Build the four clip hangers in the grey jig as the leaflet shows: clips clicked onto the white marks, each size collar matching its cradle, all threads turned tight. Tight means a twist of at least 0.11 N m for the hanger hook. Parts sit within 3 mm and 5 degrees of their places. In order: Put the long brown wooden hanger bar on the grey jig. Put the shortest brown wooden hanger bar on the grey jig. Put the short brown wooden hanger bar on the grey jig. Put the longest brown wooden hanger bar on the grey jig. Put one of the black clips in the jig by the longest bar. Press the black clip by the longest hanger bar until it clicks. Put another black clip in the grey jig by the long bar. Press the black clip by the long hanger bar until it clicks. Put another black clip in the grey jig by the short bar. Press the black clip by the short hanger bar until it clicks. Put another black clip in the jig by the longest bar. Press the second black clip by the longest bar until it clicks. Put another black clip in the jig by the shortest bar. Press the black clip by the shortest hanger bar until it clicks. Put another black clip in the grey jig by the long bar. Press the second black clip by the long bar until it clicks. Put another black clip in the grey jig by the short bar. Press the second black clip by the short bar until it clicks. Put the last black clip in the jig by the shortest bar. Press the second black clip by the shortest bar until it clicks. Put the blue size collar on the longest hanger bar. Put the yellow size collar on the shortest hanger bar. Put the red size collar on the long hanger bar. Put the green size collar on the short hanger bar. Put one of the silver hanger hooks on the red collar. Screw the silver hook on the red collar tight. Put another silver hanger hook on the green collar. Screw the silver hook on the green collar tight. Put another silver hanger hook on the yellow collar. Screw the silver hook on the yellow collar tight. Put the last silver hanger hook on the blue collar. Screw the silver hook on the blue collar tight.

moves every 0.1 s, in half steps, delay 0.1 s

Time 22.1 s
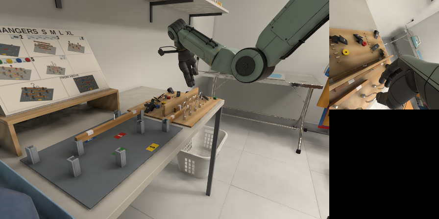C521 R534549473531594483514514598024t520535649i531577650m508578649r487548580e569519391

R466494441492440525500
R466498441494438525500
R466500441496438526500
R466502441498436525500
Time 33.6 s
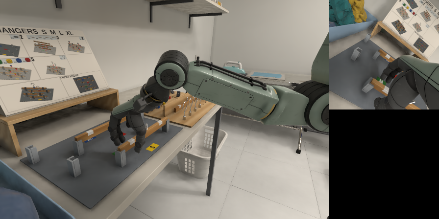C521 R476573369497600503417496555054t519520648i531592650m509593649r487548579e590535349

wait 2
R500498500
hold
R500492500
R499466502
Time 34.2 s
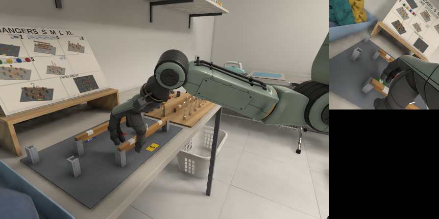C521 R476573369497600503417496555055t519519648i531593650m509593649r487549580e590535349

R502436507
R510416528
R517412554
R526438584502500501500
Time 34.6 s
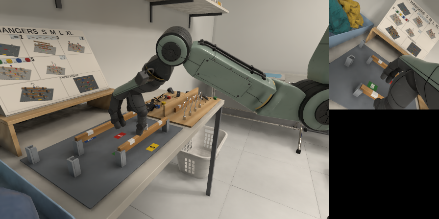C521 R478558373496600503417495555055t520519648i531593650m509593649r487549580e587534350

R534470605503500503500
R537490615503500505500
R538498617503498505500
R539500615505498506500
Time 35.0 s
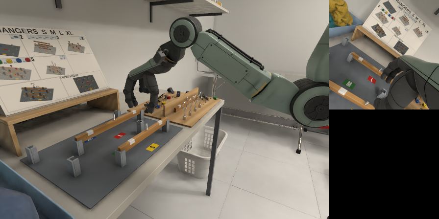C521 R485551396493600504417492555055t520519648i531593650m509593649r487549580e589534354

R539500615505500506500
R537500615505500506500
R537500615505500506500
R537502615506500506500
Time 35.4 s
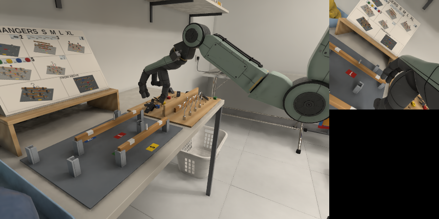C521 R493551422489599506416487553055t520519648i531593650m509593649r487549580e591534359

R537500615506498506500
R537498615505498506500
R537502615505500506500
R536518610
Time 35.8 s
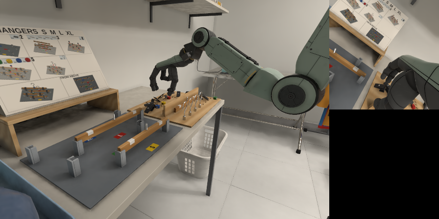C521 R501551447484598509416482551055t520519648i531593650m509593649r487549580e589533368

R532536598503500503500
R520548563
R510552528
R504534508
